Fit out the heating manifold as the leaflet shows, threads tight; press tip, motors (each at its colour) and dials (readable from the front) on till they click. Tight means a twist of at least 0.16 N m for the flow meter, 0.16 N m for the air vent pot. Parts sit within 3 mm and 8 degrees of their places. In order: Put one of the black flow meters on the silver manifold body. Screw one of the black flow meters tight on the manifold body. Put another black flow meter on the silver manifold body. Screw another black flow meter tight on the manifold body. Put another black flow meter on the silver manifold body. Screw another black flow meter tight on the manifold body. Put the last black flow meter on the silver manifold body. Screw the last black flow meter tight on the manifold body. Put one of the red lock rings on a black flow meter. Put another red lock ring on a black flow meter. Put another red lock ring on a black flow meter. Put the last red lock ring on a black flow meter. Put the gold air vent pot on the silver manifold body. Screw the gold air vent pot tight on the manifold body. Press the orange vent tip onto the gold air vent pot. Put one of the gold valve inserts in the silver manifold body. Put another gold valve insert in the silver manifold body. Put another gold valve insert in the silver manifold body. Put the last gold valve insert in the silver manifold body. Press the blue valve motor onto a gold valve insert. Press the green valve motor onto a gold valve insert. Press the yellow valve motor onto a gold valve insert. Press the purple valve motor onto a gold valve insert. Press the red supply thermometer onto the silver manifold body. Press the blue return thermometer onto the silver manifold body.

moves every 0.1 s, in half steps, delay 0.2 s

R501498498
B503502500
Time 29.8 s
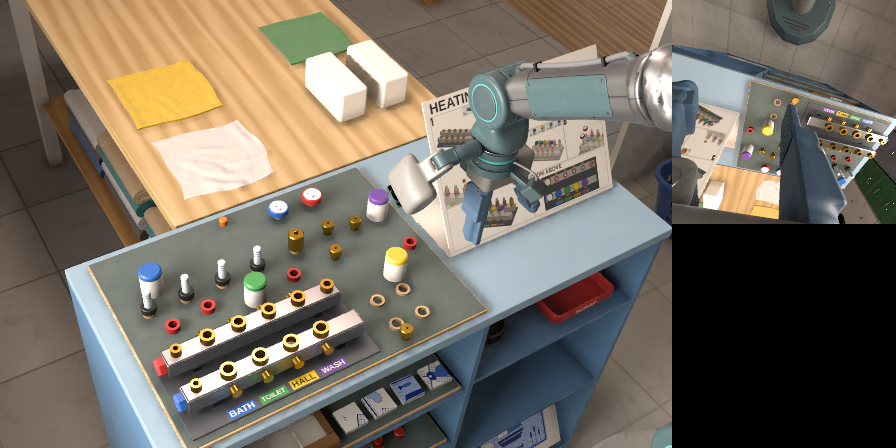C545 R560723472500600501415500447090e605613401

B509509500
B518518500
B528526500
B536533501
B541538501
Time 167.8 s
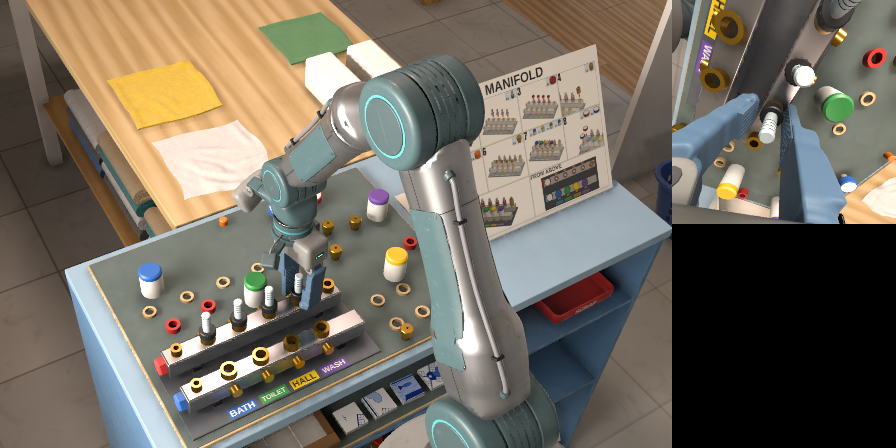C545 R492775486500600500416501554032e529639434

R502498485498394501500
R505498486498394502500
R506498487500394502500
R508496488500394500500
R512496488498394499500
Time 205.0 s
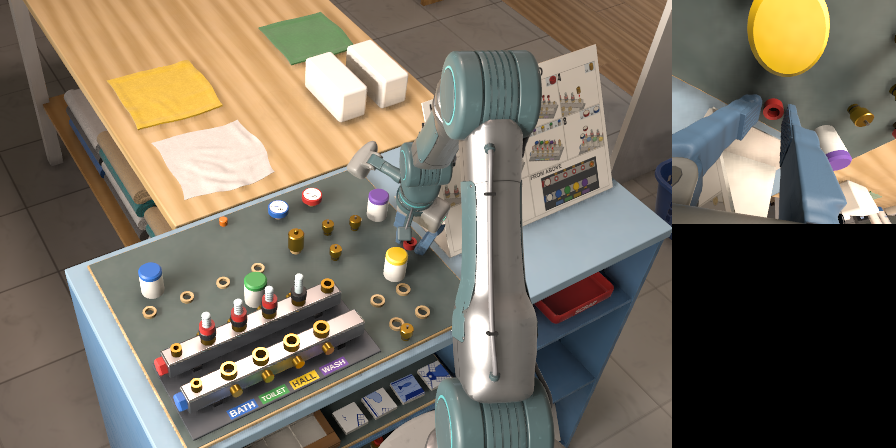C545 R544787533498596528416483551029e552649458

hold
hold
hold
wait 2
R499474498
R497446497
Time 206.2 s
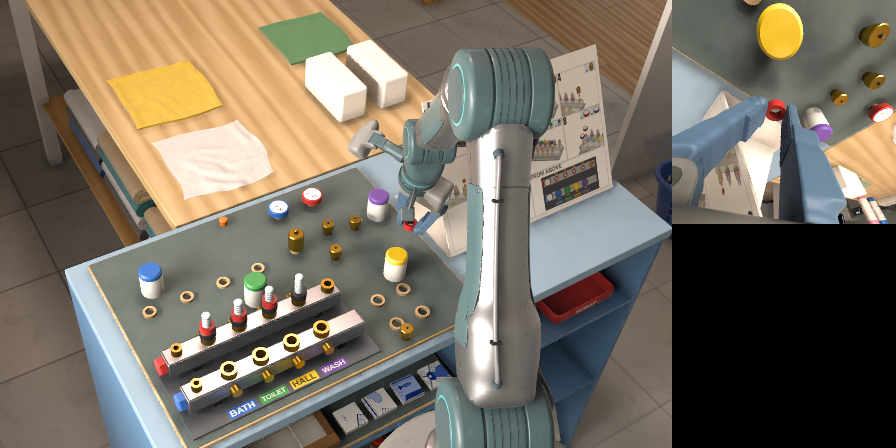C545 R542768531497596528415483549022e552639443

R410470416497474499500
R407492412498472501500
R408498412498472501500
R408500411498474501500
R408500411498474501500
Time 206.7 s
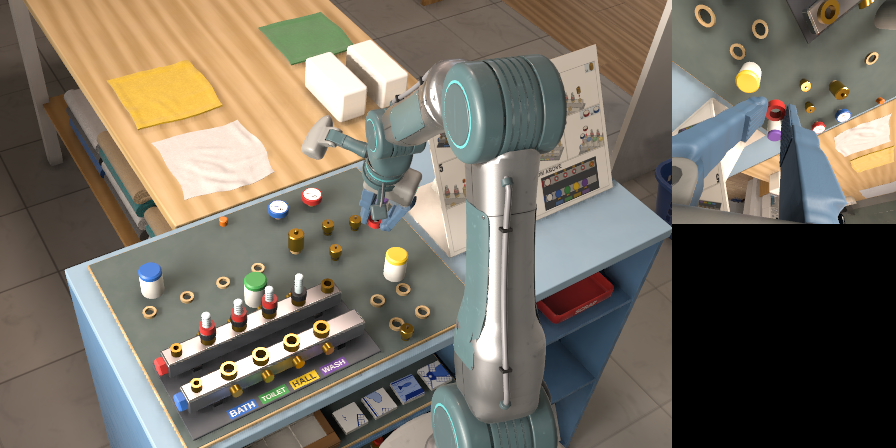C545 R520757511492596528406483529022e547631425

R411502414499474503500
R416500420499474503500
R436502436497480503500
R458504456497486503500
R480504479
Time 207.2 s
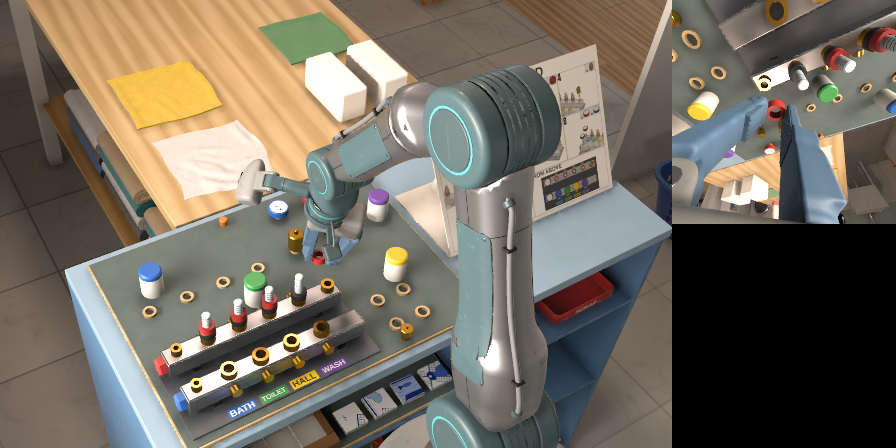C545 R496757489486596525401484506022e543629416

R493500493
R500498498500500500500
hold
hold
hold
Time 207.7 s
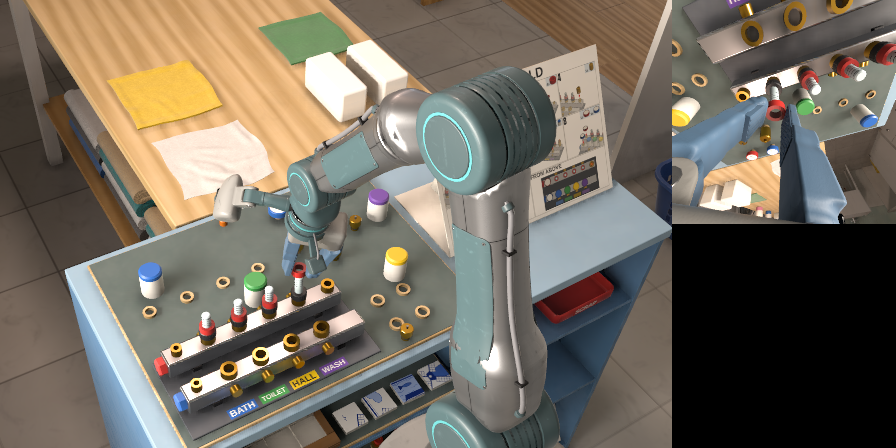C545 R492758485484596523401483502022e542629415

hold
hold
R504500499
hold
R502498500
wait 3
R500500498
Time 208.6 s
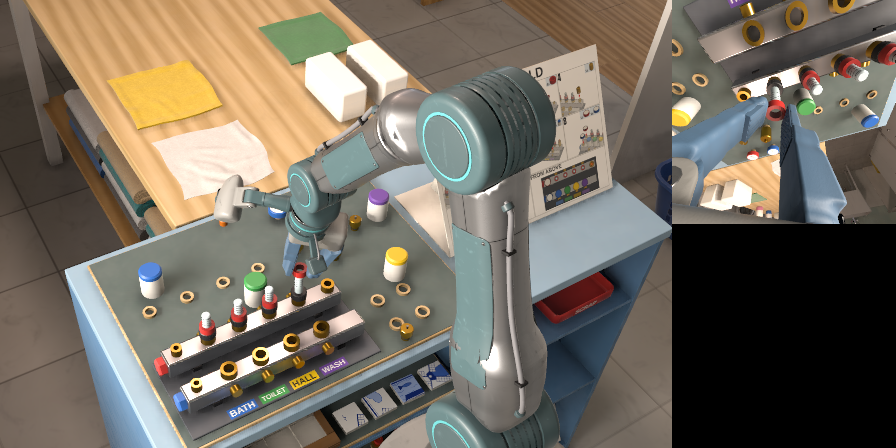C545 R492758485484596523401483502022e542629416

R500504498
R500506498
R502508498
R502510498
R502510498
R502510498
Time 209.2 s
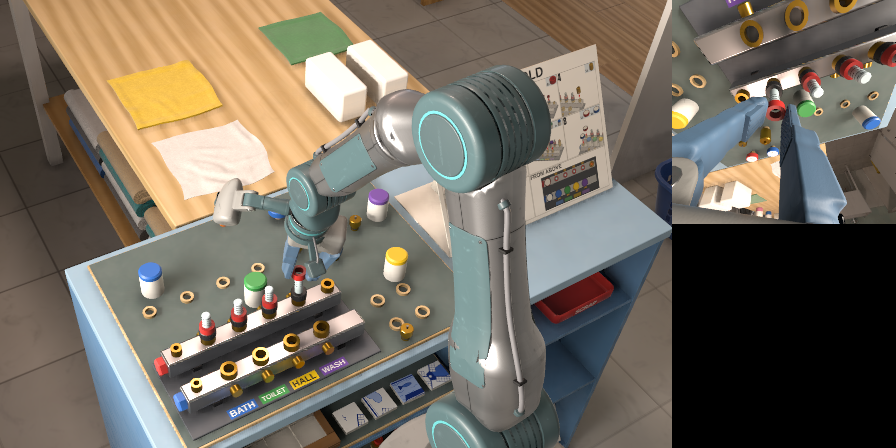C545 R492761485484596523401483502022e541630417

R502508498
R502508498
R502508498
R502510498
R502510500
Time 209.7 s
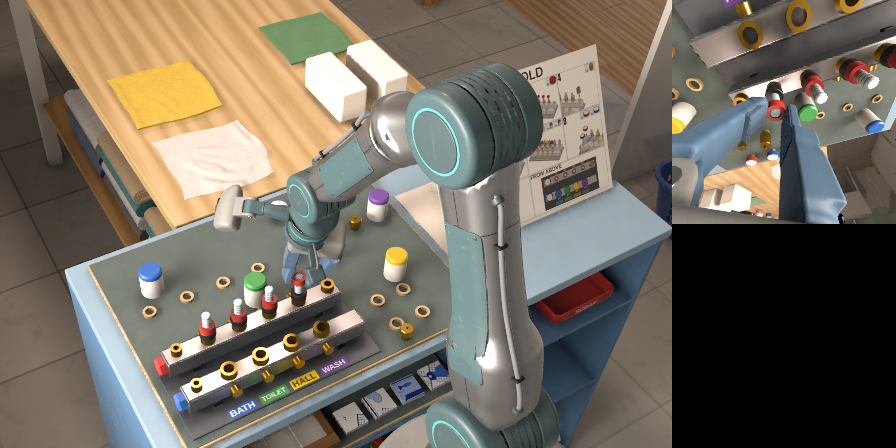C545 R492764485484596523401483502022e540631419

R500508500
R500508498
R502508498
R502508498
R502508500
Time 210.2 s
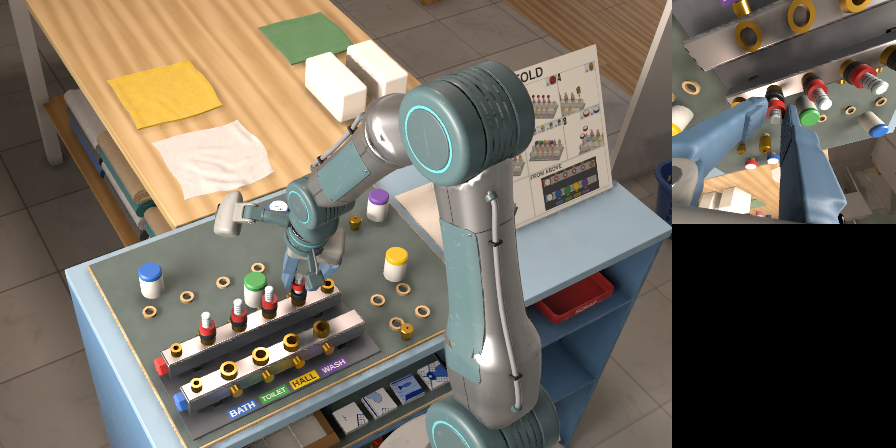C545 R492767485484596523401483502022e538632421

R502508500
R502506498
R500502498500500500515
R500500498500500500510
hold
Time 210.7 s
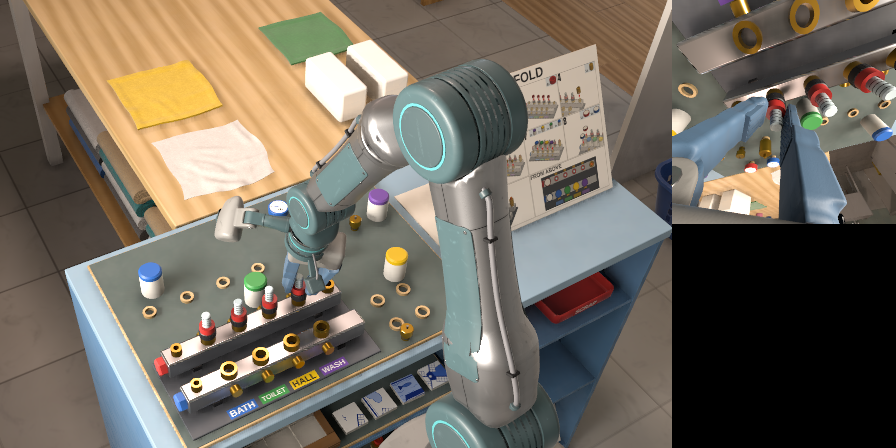C545 R492769485484596523401483502022e537632423

hold
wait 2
R500496498
R498490498
R498474498
R502460500
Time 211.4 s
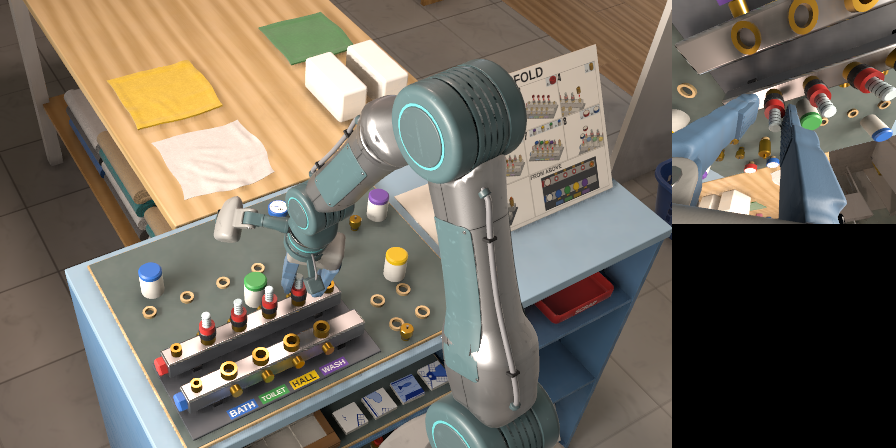C545 R492769485484596523401483502032e537632423

R502452500
R502454500500498500508
R499470508498484498500
R499490522495468497500
R500500540493446493500
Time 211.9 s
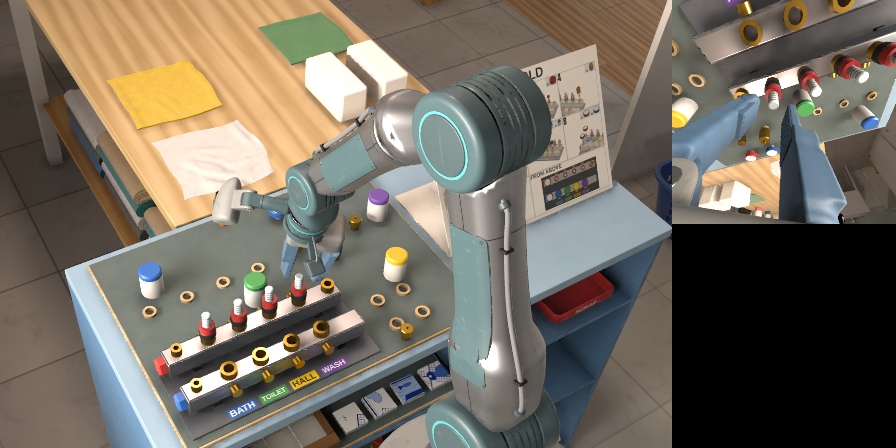C545 R492758486483596522401484497040e542630417

R501500554492426490500
R501498563491412487500
R502498567494404486500
R503504571496402485500
R505512572501402483500
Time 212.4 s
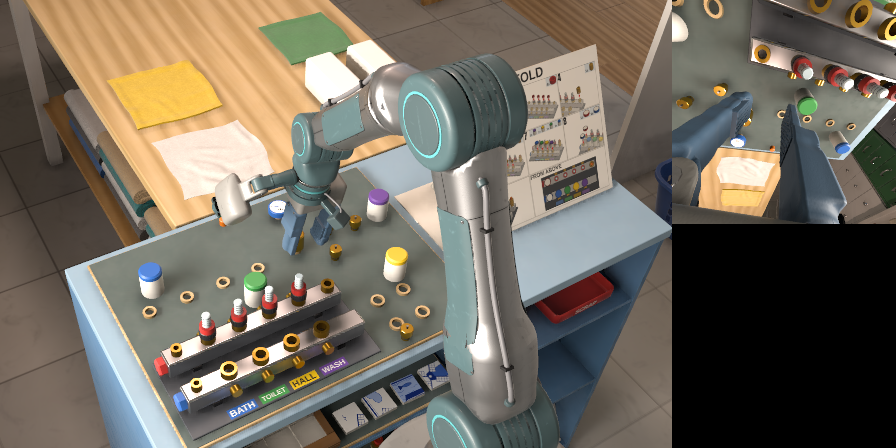C545 R491759501485599503425491434040e537636433

R504534568504408483500
R505554562505416485500
R503556545505436490500
R503546528505460495500
R501526512504482498500
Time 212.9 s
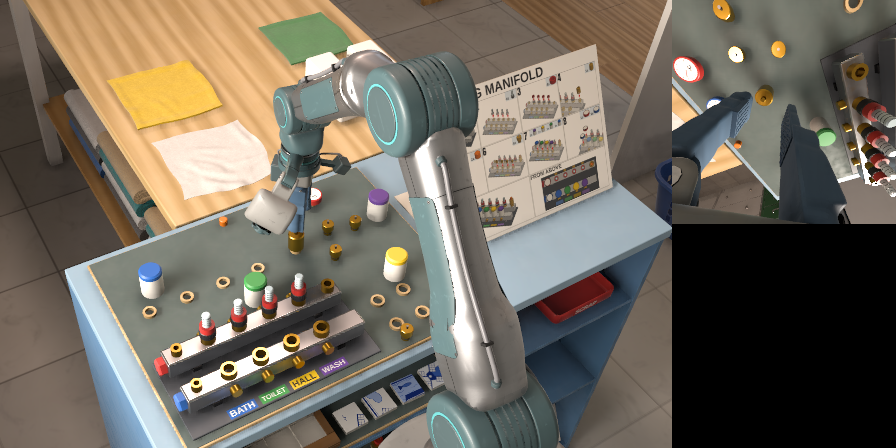C545 R492768517498600498490498400040e530647448

R502508502
R500498498
hold
hold
hold
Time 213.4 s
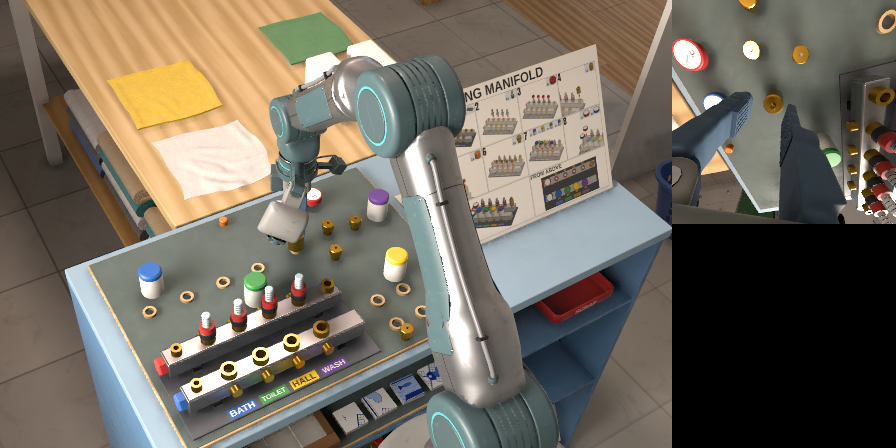C545 R493773520500600500503500400040e528651453

R502506496
R502518494
R502534494
R502542496
R500536500
R500522504502500500500
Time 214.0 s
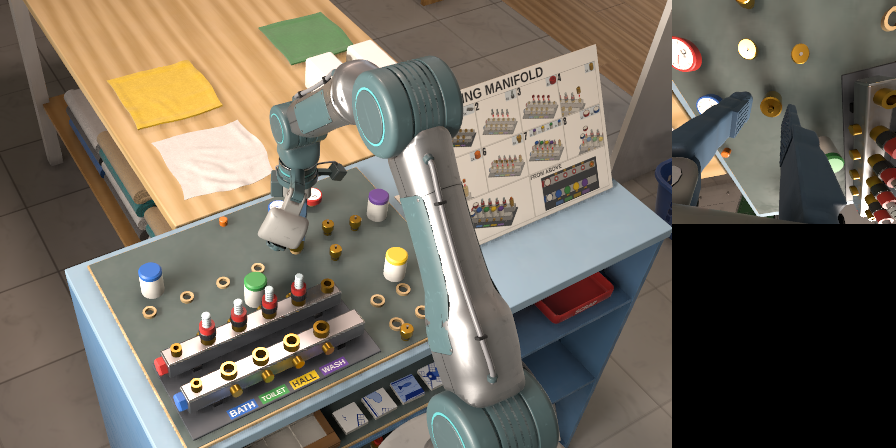C545 R493778520500600500503500400040e526654455

R502510502
hold
R500498498
R500498498500500500482
hold
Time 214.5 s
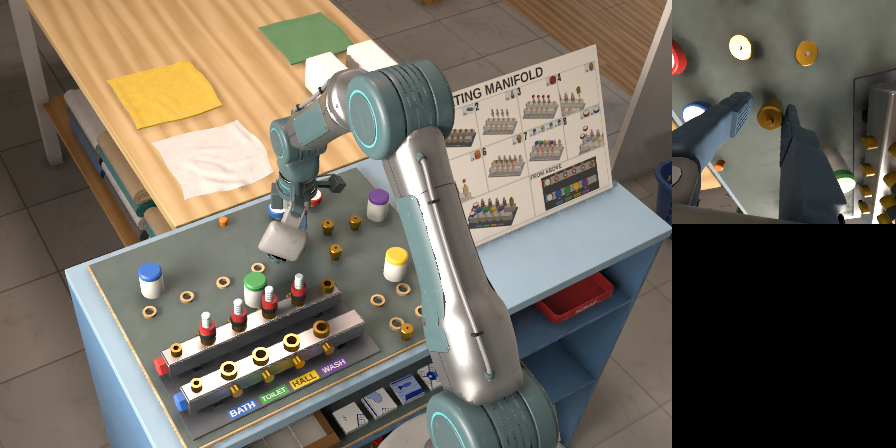C545 R493783520500600500503500400040e526655457

hold
hold
hold
R500498498500500500492
hold
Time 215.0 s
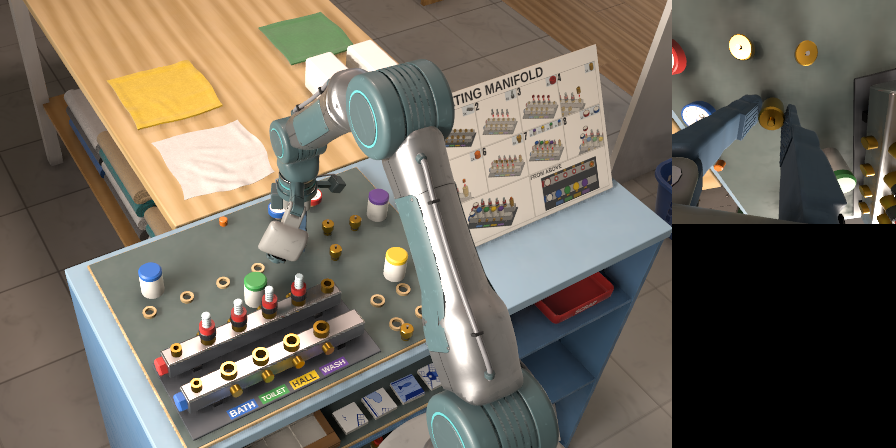C545 R493783520500600500503500400029e526655457

hold
R500476498
R502450494500494500500
R510424482500474500500
R521416467500452500500
R532436447500424500500
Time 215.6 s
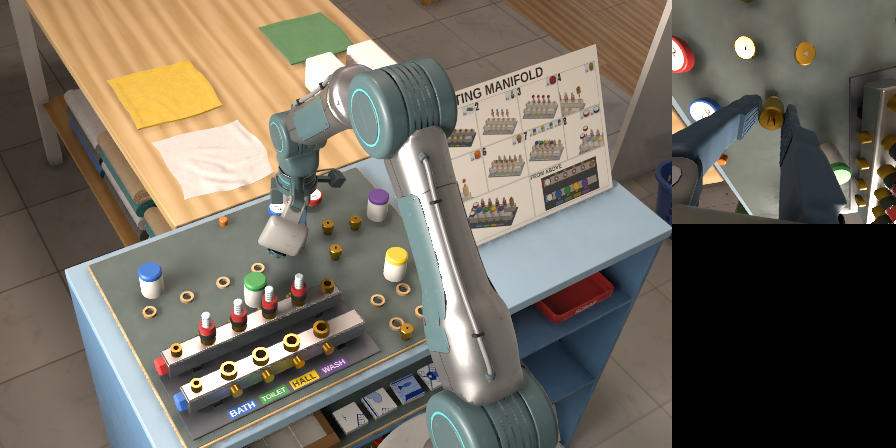C545 R493777520500600500507500400029e528650452

R541468435500402500500
R544490429498394499500
R545496429498392499500
R541498431500394500500
R539498434500402500500
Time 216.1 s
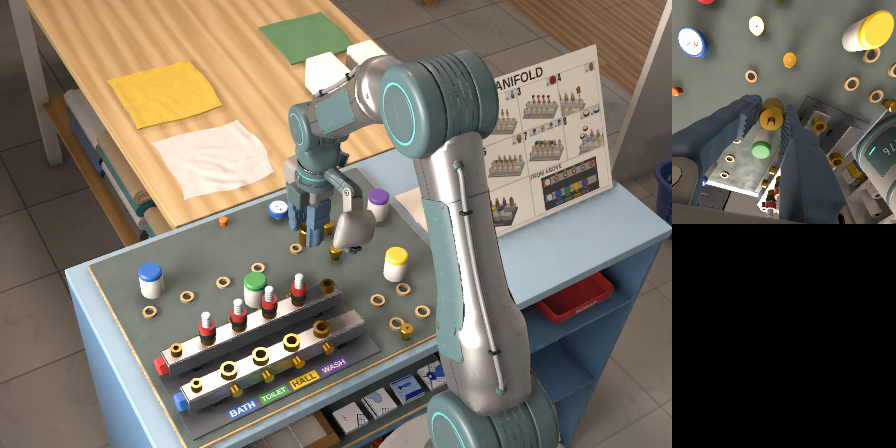C545 R503766504500600500578501438029e536639438

R530498452499426498500
R520500469500454498500
R509500485500478498500
R504498494
hold
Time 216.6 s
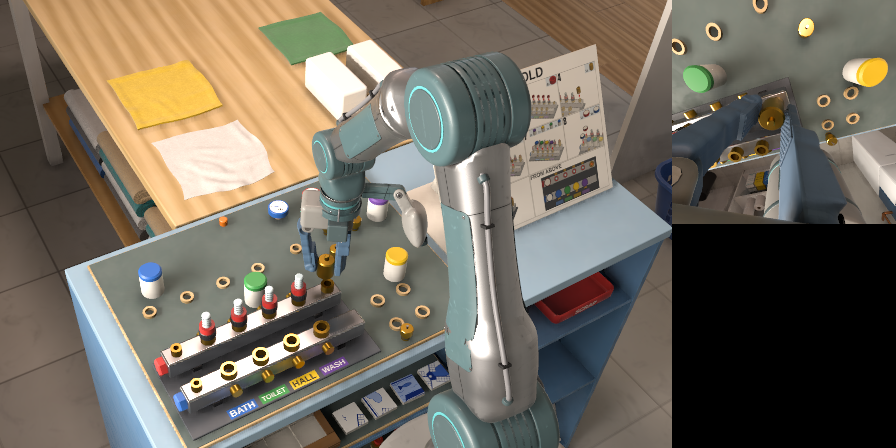C545 R511766492500600500600500502029e540635431

hold
R500498498
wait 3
R502498498
R504504498
R504508498
R504508498
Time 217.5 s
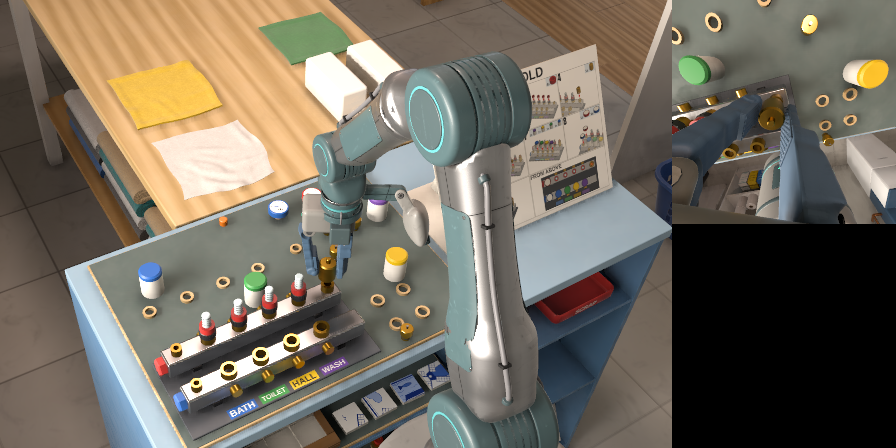C545 R511767491500600500600500503029e540635431

R502506498
R500506496
R500506498
hold
R502502498
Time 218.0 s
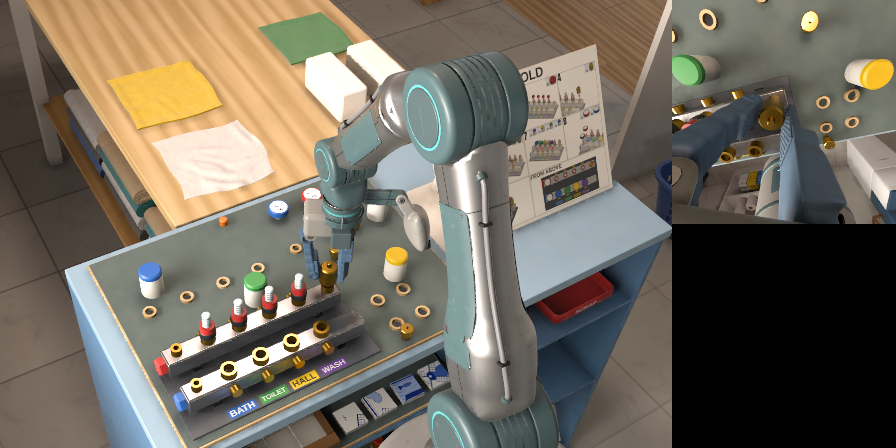C545 R511769491501600501600499502029e539635433

hold
hold
R502500492500542502500
R500498486500586502500
R498498484500604500500
R495498485498604501500
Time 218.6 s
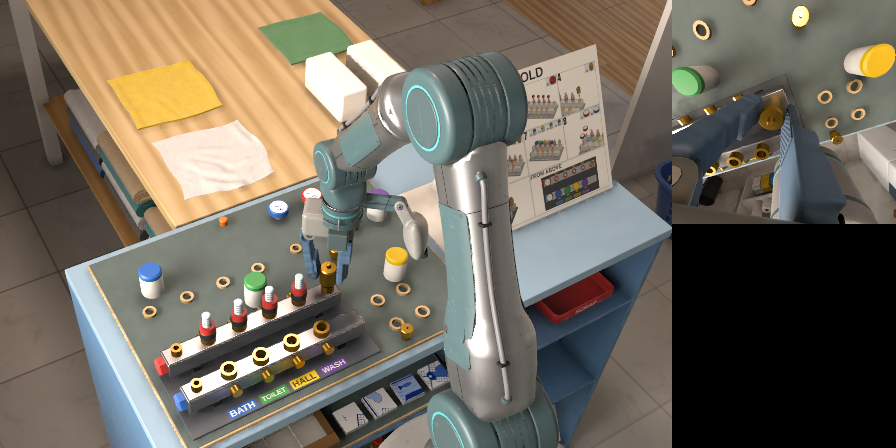C545 R511769490500600501596500471028e540635432

R493498488498604501500
R491498489498604501500
R489498491499604502500
R488498494499604502500
R488498497499604502500
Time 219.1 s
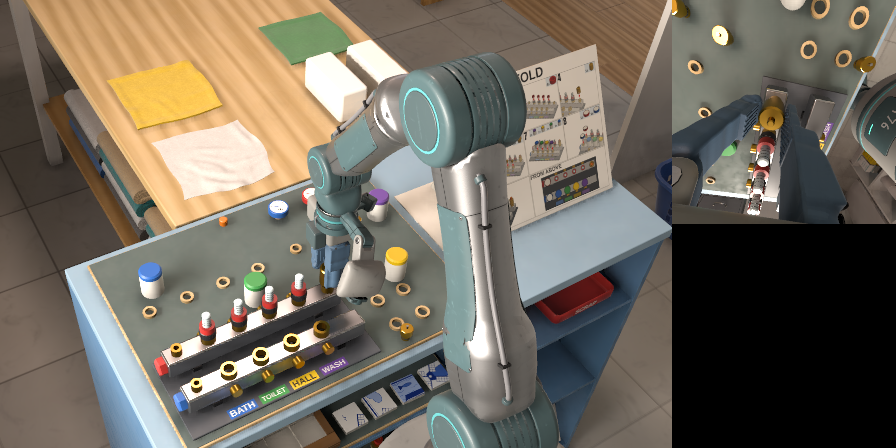C545 R509770488501600500528500404028e539635431

R488498501500604500500
R488498503500602500500
R489498506501602502500
R490498508501604502500
R492498509501604502500
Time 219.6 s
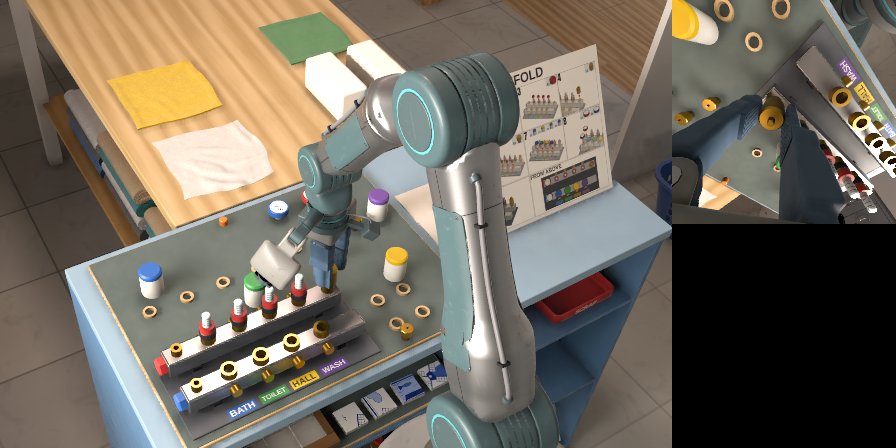C545 R505770489500600500436500423028e537636432

R494498511502602501500
R498498513502602501500
R501498513502604501500
R503498514502604498500
R506498513502604498500
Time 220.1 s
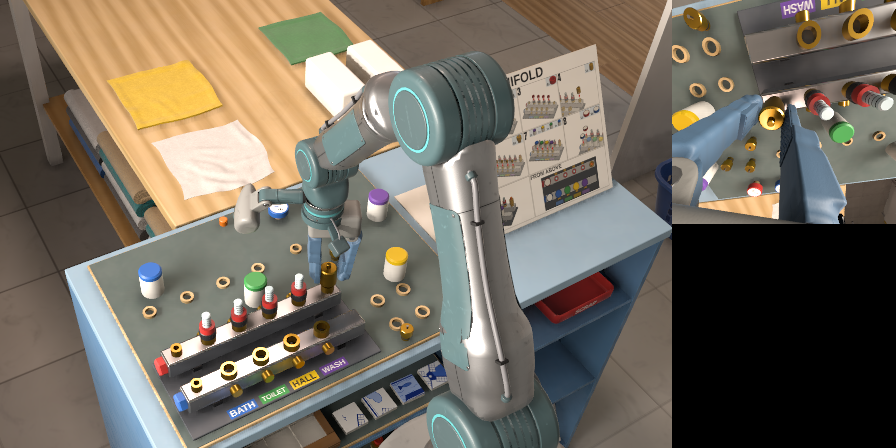C545 R504770492499600500401499511028e536637434

R508498512502602499500
R510498510502602499500
R512498508500604497500
R514498505500604497500
R514498503499602497500
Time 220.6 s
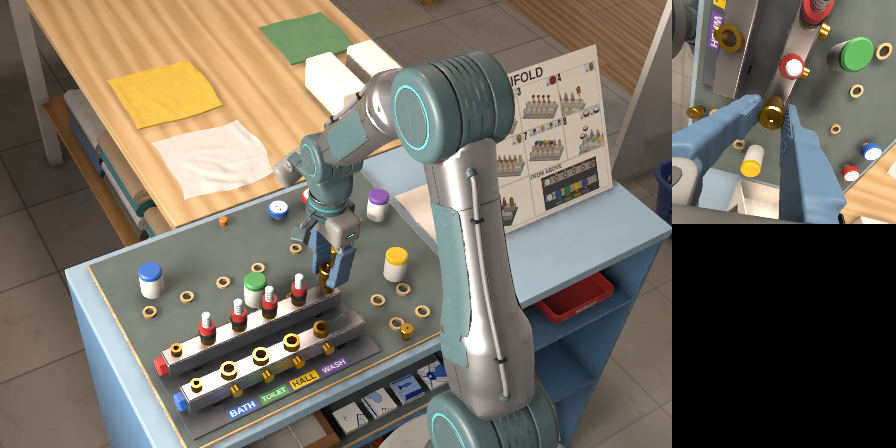C545 R506770495499600500455499589028e537637435

R516498500499602498500
R516498497498604498500
R515498494498604498500
R515498493497598499500
R512498493499580498500
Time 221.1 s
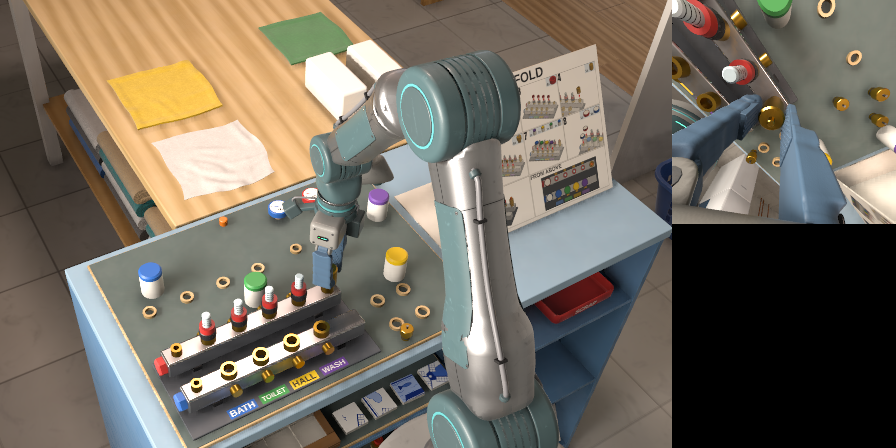C545 R509770495499600501541500591028e538637435

R510498494499558498515
R507498495499530499507
R506498499498510499500
hold
hold
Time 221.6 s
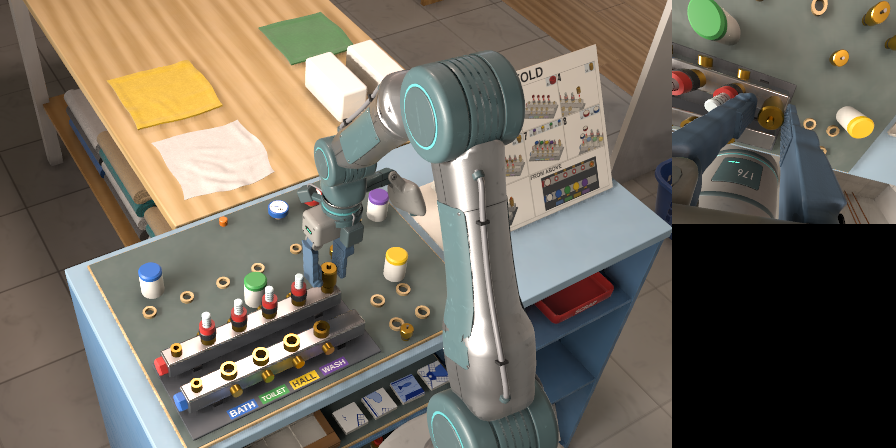C545 R511770494500600501583500555037e539636434

hold
R499498497500490500500
R496498502500452500500
R493498510500414500500
R489498509500396500500
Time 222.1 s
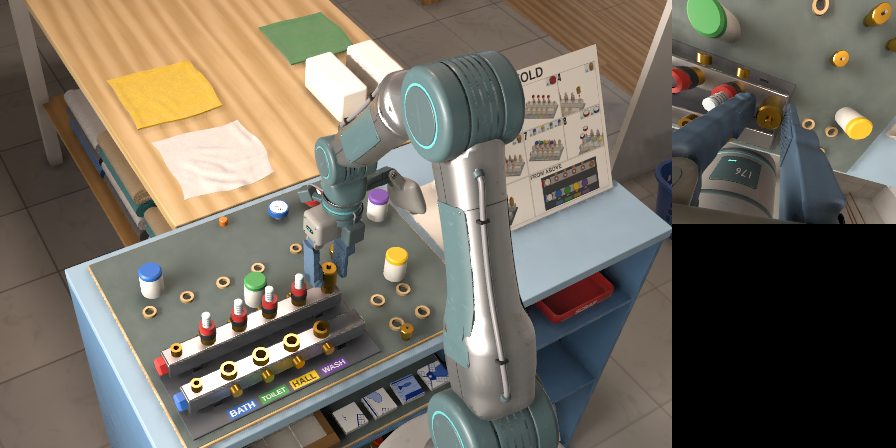C545 R511770494500600500579500562036e539636434

R486498505500392500500
R485496501501390502500
R485498497500390502500
R486498494500392502500
R485498491500392500500
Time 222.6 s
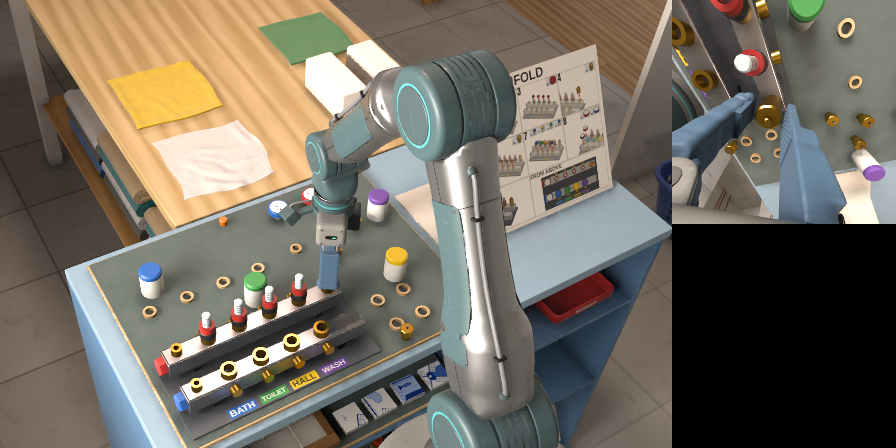C545 R507770496500600500481500598036e537638436

R487498490500392500500
R489498488501392503500
R492496483500390503500
R496496482500390500500
R499498481500392500500
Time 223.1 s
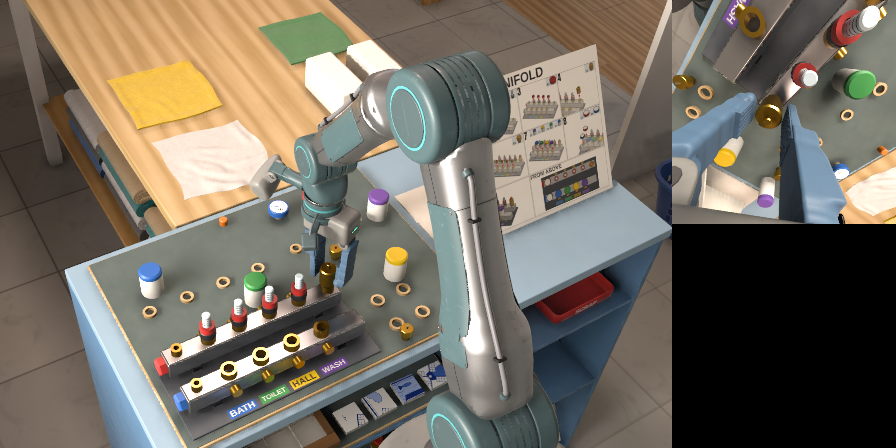C545 R504770494500600500410500543036e536638435

R502498484498392502500
R505498482498392502500
R509498484500392500500
R512498486500392500500
R514498489500392500500
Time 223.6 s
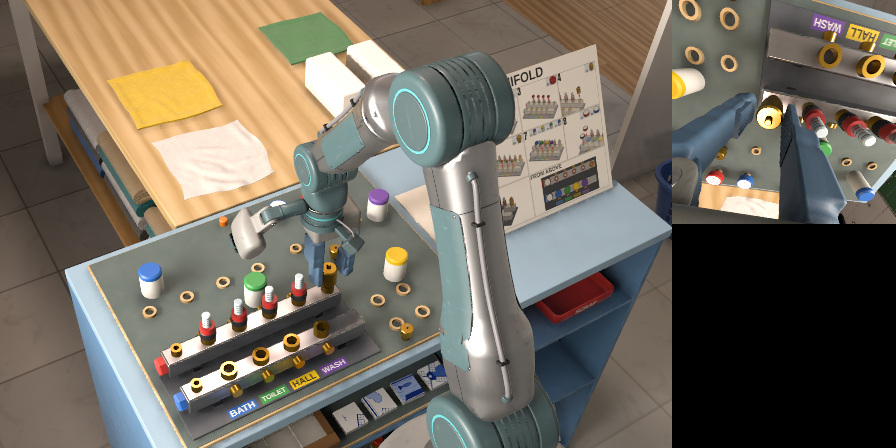C545 R504770489500600501423500436036e537636432

R517498492498392501500
R517496494498392501500
R518498497500390500500
R516498501500390500500
R516498504500392498500
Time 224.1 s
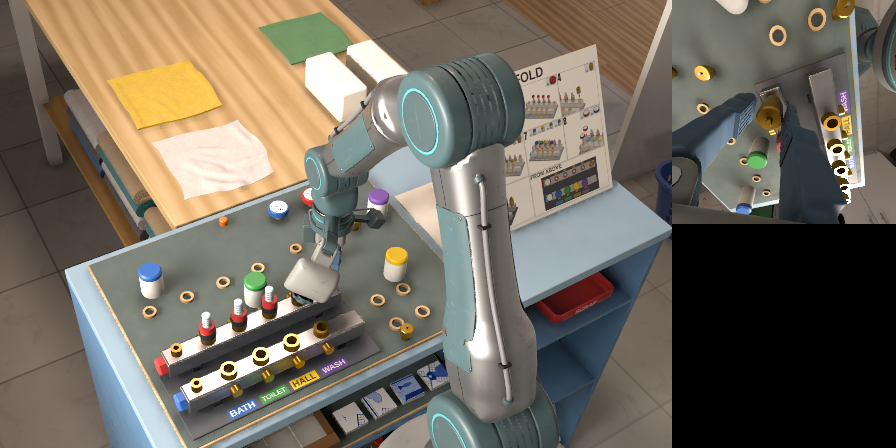C545 R508770487499600500515500401036e539635431

R514498507501392498500
R514498508500392500500
R512498511500392500500
R507498514501390502500
R502498514503394501500
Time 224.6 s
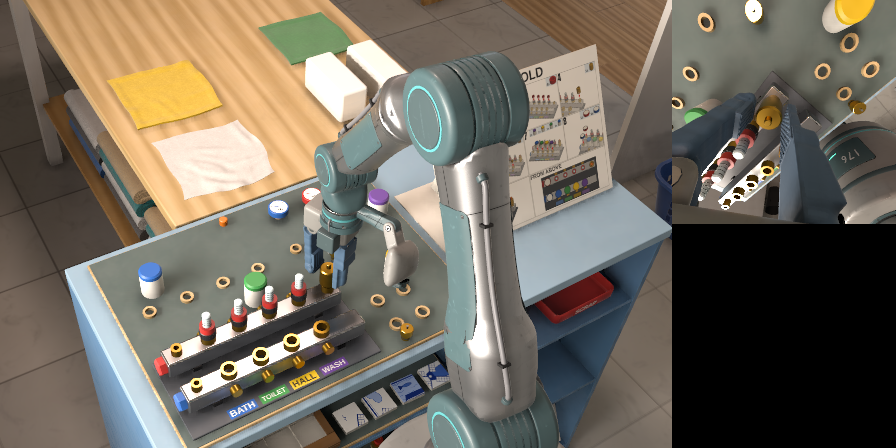C545 R511770489500600499588500453036e540635432

R500498510502416500500
R498498506500442498486
R498498502500470500500
hold
hold
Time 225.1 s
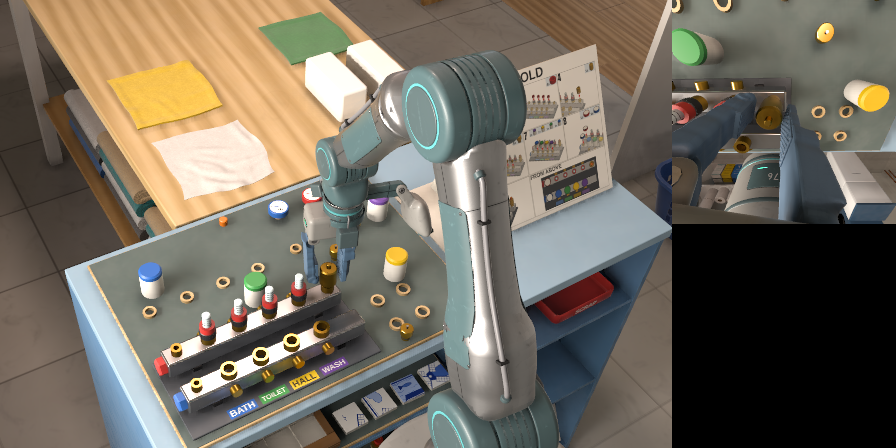C545 R511770493500600499596500529035e539636434

hold
hold
R504496499500500500492
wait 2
R504496493500546500500
R502496486500594500500
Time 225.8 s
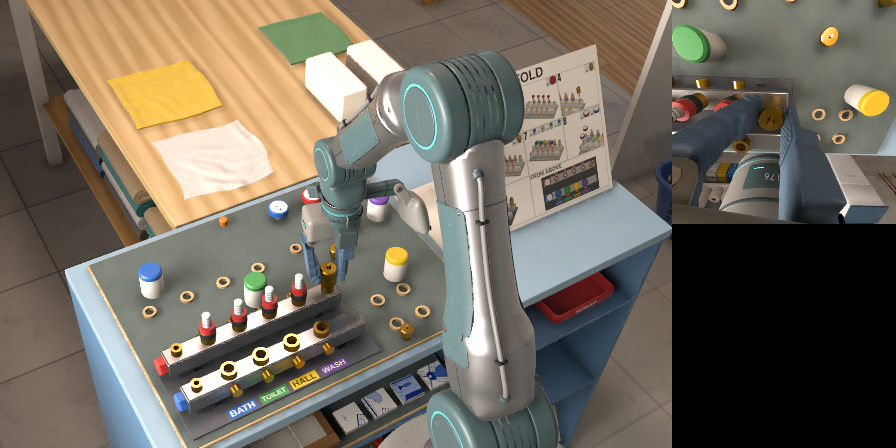C545 R511770492500600500595500530029e539636434

R501496484500610500500
R497496484500610500500
R494496485500610500500
R494496487500608500500
R491496489500608500500
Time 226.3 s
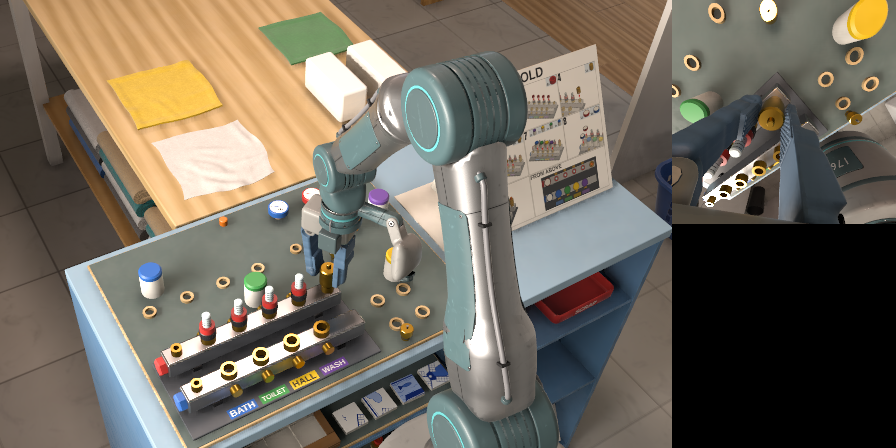C545 R510770489500600501579500438029e539635432

R489496491499608502500
R488496493499608502500
R486496498499610502500
R486496501500610502500
R486496504500608500500
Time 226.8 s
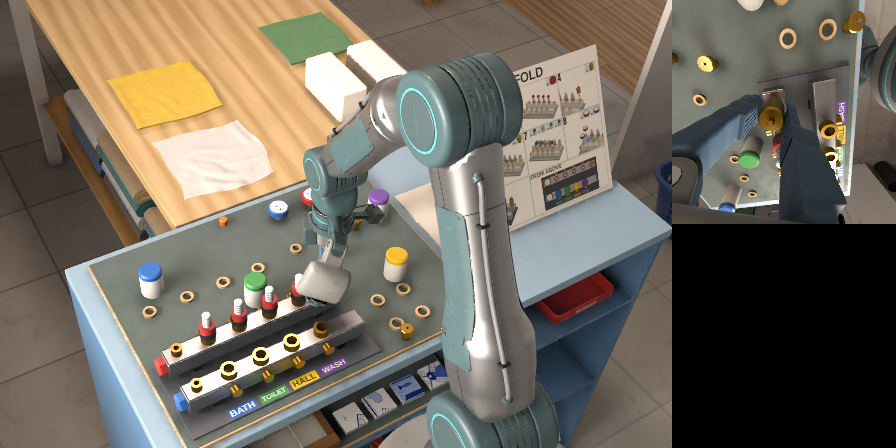C545 R507770488501600500487500401029e538635431

R489496506500608500500
R491496508501608502500
R494496511501608501500
R495496514502608501500
R498496514503608499500
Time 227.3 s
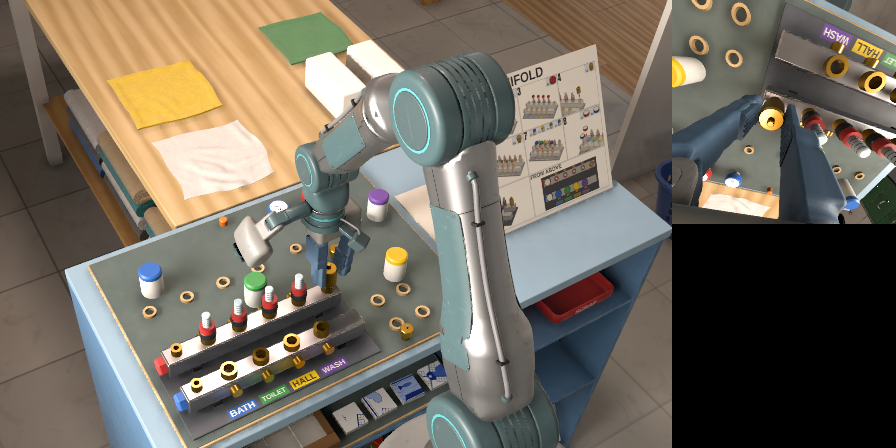C545 R504770490500600499408500460029e536637433

R501496515502608498500
R504496514502610498500
R507496513502608498500
R509496511501608497500
R512496509500608497500
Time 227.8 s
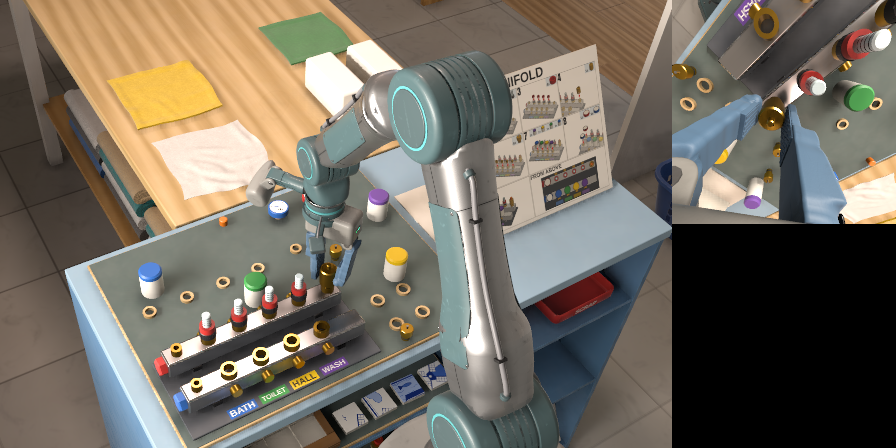C545 R505770493499600499419500559029e536637435

R515496508500608497500
R516496505499608497500
R516496501499608497500
R516496498498608496500
R516496494498608496500
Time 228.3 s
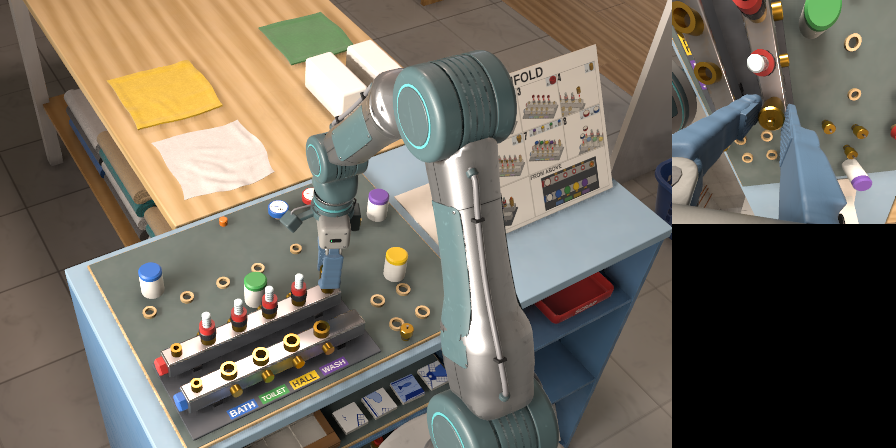C545 R508770495499600500509500600029e538637436

R514496491499602498500
R510496494499570498500
R507496496499536498500
R506496497499518499500
R504496498500516500500
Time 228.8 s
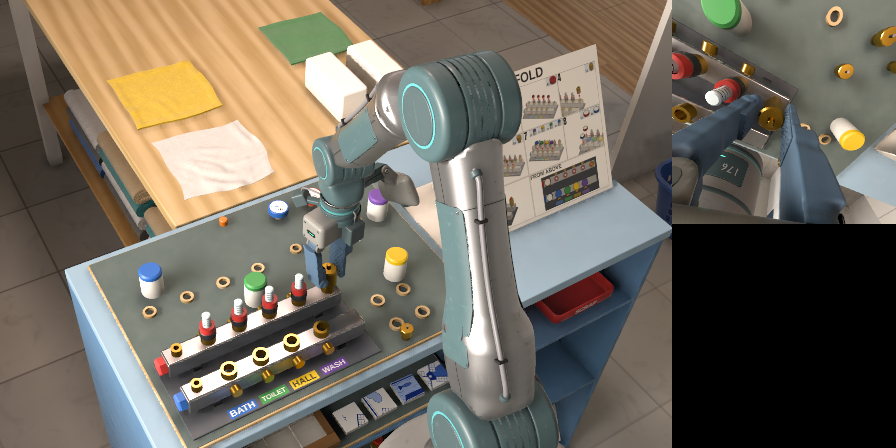C545 R510770494500600500575500567029e539637435

R504496498500516500500
R506496499500514500515
R506496499500508500507
hold
hold
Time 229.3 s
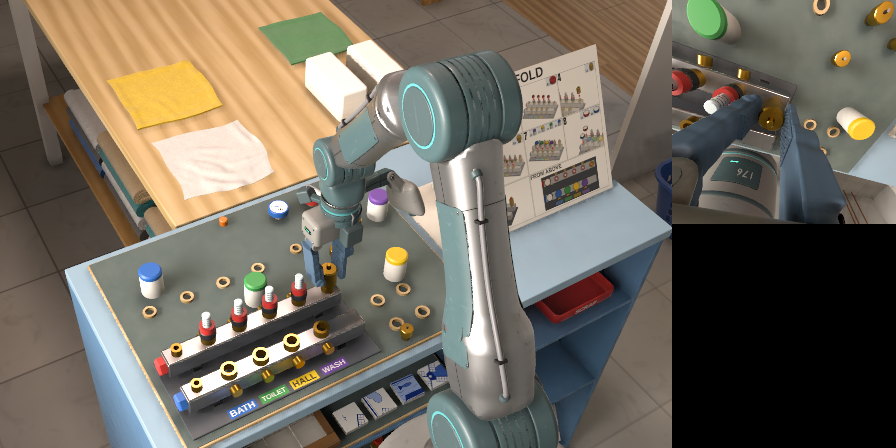C545 R511770494500600500583500556032e539636435

hold
R499498497
R498498499500492500500
R498498503500454500500
R494498508500414500500
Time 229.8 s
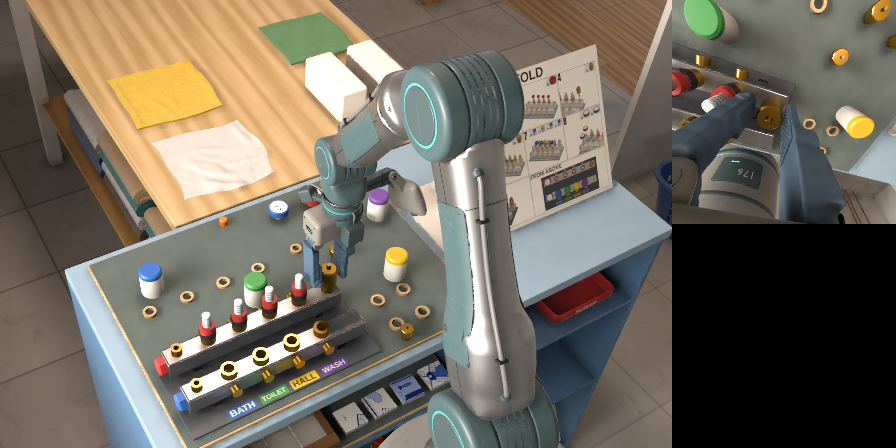C545 R511770494500600500581500558036e539636435

R489498509500394500500
R486498505500390500500
R485498500501390502500
R485498497500396502500
R488498496500422502500
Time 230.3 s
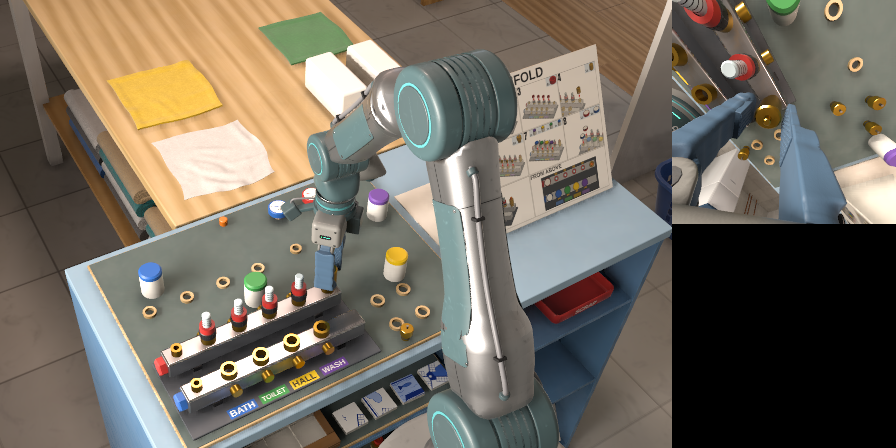C545 R508770496500600500501500600036e537638436

R492498497500450502500
R497498497500464500500
R497496497500466500500
R495496496500464500500
R494498494502460501500
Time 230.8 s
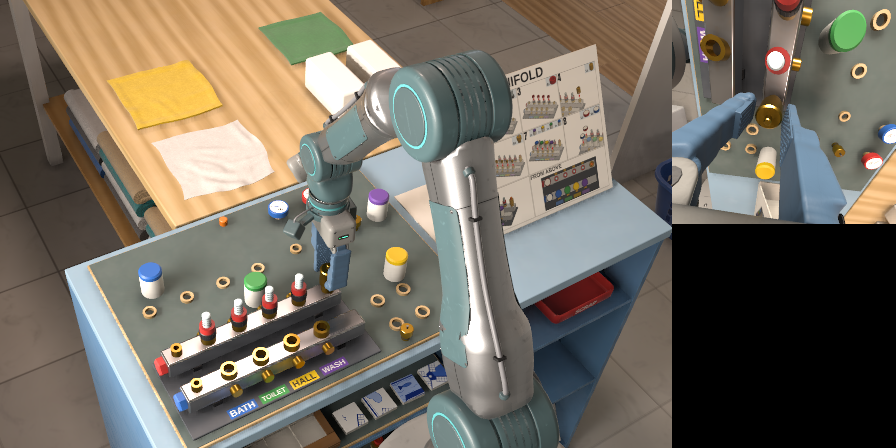C545 R506770495500600500450500587036e536638436

R494498491501434503500
R493498487499406502500
R493498484500394500500
R494498483500392500500
R498498482500392500500
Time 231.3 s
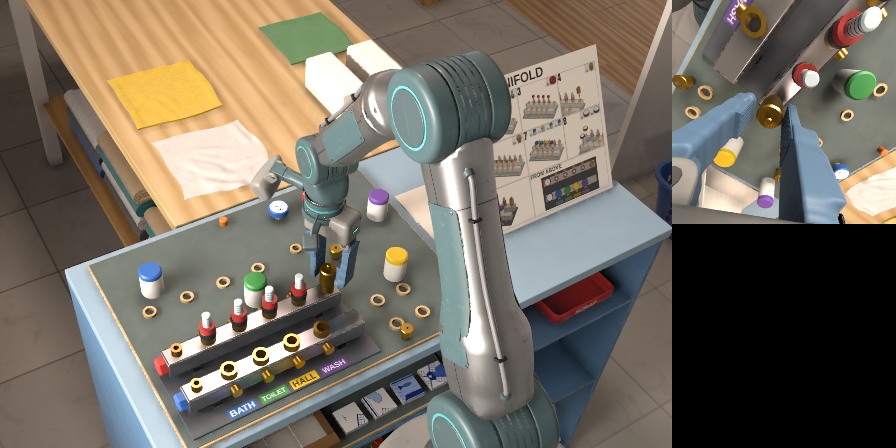C545 R504770493500600500406500534036e536637435

R501498482498392502500
R507496482498390502500
R511496484500390500500
R512498486500392500500
R513500487500392500500
